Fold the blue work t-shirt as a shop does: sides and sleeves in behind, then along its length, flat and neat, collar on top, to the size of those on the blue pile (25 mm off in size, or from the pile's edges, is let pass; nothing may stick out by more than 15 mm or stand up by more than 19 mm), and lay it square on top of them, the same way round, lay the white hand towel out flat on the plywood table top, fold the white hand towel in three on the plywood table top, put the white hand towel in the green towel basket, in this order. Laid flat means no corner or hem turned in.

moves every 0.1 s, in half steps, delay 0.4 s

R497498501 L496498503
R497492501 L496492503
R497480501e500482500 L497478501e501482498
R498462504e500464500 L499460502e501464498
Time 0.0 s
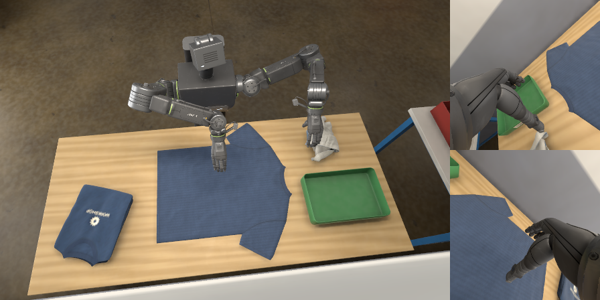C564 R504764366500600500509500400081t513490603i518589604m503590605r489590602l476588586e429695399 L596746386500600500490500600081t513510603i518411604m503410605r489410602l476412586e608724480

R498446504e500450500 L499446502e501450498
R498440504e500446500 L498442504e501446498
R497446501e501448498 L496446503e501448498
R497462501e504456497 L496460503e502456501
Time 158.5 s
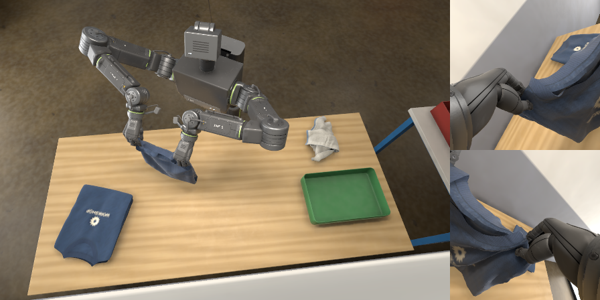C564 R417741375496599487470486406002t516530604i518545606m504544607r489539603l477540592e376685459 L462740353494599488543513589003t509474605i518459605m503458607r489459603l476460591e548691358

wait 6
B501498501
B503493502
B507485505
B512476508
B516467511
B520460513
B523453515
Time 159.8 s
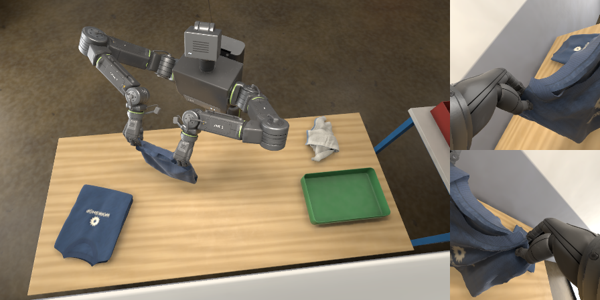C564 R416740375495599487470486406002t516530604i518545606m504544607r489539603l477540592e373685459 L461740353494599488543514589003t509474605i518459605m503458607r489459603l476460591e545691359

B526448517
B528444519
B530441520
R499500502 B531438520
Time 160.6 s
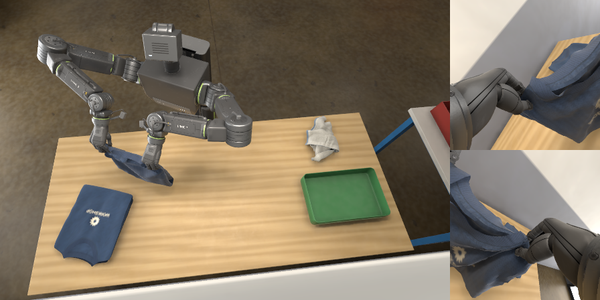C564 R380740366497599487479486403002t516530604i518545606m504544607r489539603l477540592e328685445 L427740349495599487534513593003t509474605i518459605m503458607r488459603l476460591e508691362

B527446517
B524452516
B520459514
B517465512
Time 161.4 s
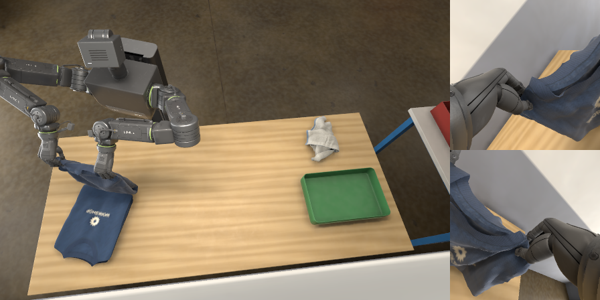C564 R337741351499599486490486401002t516530604i518545606m504543607r489539603l477540592e281685426 L386741339497599487524513596003t509474605i518459605m503458607r488459603l476460591e469691362

hold
hold
hold
hold
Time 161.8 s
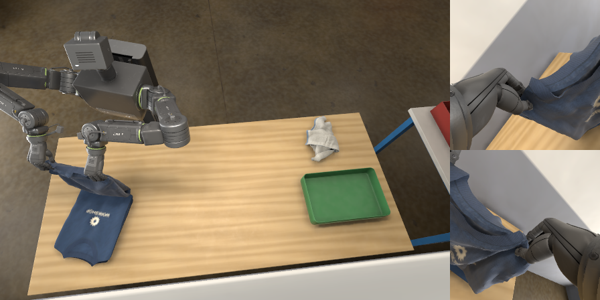C564 R332741350499599486491486401002t516530604i518545606m504543607r489539603l477540592e275685423 L381740338497599487523513596003t509474605i518459605m503458607r488459603l476460591e464691361

hold
hold
hold
hold
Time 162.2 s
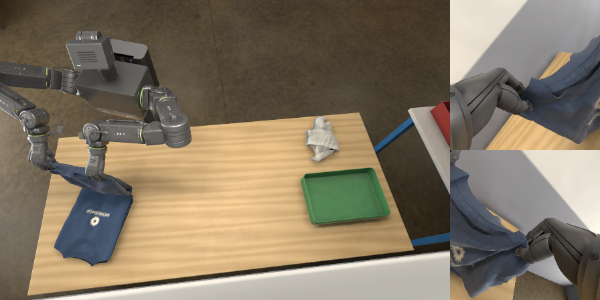C564 R333741350499599486491486401002t516530604i518545606m504543607r489539603l477540592e275685423 L382740338497599487523513596003t509474605i518459605m503458607r488459603l476460591e464691361

hold
hold
hold
hold
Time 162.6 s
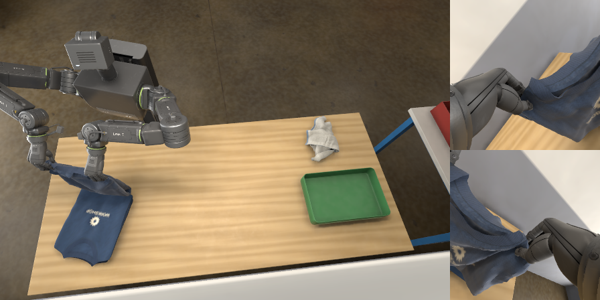C564 R333741350499599486491486401002t516530604i518545606m504543607r489539603l477540592e275685423 L382740338497599487523513596003t509474605i518459605m503458607r488459603l476460591e464691361

hold
hold
hold
hold
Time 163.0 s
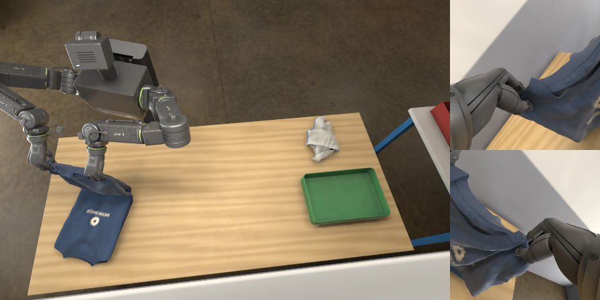C564 R333741350499599486491486401002t516530604i518545606m504543607r489539603l477540592e275685423 L382740338497599487523513596003t509474605i518459605m503458607r488459603l476460591e464691361

hold
hold
R500510500 L500510500
R499520497 L499520497e494498499
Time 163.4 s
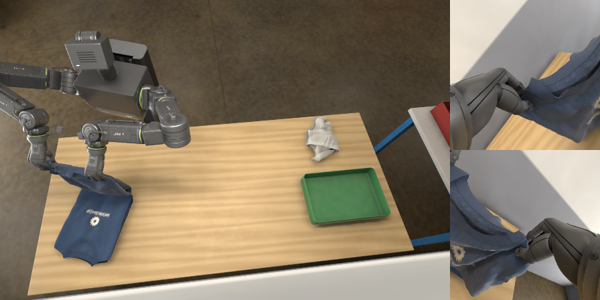C564 R333741350499599486491486401002t516530604i518545606m504543607r489539603l477540592e275685423 L382740338497599487523513596003t509474605i518459605m503458607r488459603l476460591e464691361

R498528495 L498530495e492496498
R498530495 L497532494e492496498
R497532496 L497532494e493508492
R497532494500502500500 L498532492e494520486
R494534481498502499500 L496534482497500501500
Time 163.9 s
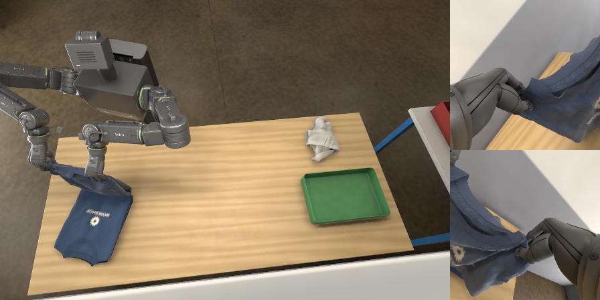C564 R333743349499599486491486401002t516530604i518545606m504543607r489539603l477540592e275686422 L382743338497599487523513596003t509474605i518459605m503458607r488459603l476460591e464691361

R494536469497502501500 L492536468
R491540461496500500500e498530465 L490540459496500500500
R488540458496500500500e495540463 L489540456495500502500
R487540457496500500500e494542465 L489540456
